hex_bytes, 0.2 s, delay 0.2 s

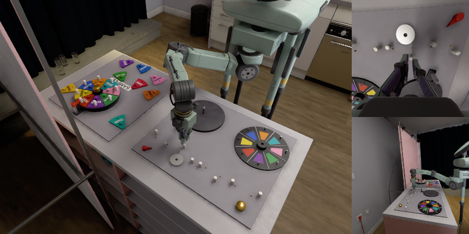R 22 761 614, 1 100 0, -76 1 65, 10. Base. Camera 855, -1 72 69, 100 1 0

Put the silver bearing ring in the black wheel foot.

8A47D689D7F980082B70C800800800
